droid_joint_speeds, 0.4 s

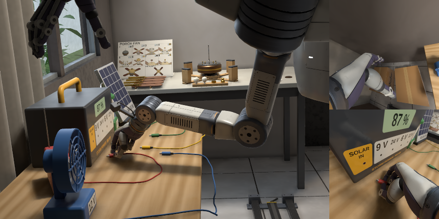R joints -4 20 50 87 3 -58 59, 355 -711 9, 45 -4 -89, -10 -99 -1, 1, tips 18 34 106, 19 57 108, 6 44 66, -10 42 59, -21 41 53. L joints 93 -8 -60 66 44 -103 60, 610 -122 437, 0 0 -100, -100 0 0, 96, tips 15 12 123, 21 -106 124, 4 -106 125, -13 -107 122, -28 -104 102. Torso joints 755. Base. Camera 815 651 502, -42 -88 -23, -89 45 -7

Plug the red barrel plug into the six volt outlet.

[0.10, 0.05, 0.14, 0.25, -0.26, -0.48, 0.20, 1.00, -0.001, -0.004, 0.003, -0.002, 0.002, 0.003, 0.000, -0.001, -0.005, 0.001, 0.002, -0.006, -0.002, 0.003, -0.006, 0.00, -0.01, 0.00, -0.01, 0.00, 0.00, 0.00, 0.00, 0.000, 0.000, 0.000, 0.000, 0.000, 0.000, 0.000, 0.000, 0.000, 0.000, 0.000, 0.000, 0.000, 0.000, 0.000, 0.000, 0.000, 0.000, 0.000]
